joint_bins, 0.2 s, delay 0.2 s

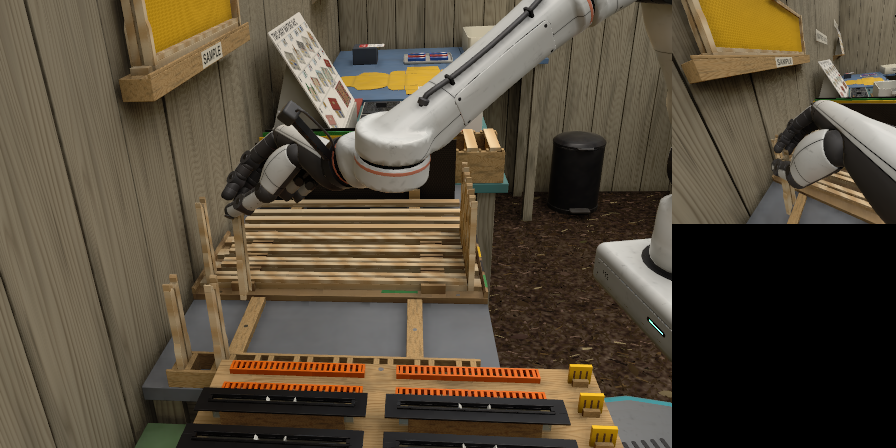R joints -18 27 95 -101 73 147, 800 7 198, 75 -18 -64, -3 -97 25, 15, tips 23 48 176, 33 79 176, 8 90 179, -14 60 79, -31 59 72. Torso joints 402. Base. Camera 703 847 537, -5 -91 -42, -100 8 -5

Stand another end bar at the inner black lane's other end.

145 128 128 125 108 135 1 128 128 128 128 128 128 128 128 128 128 128 128 128 128 128 128 128 128 128
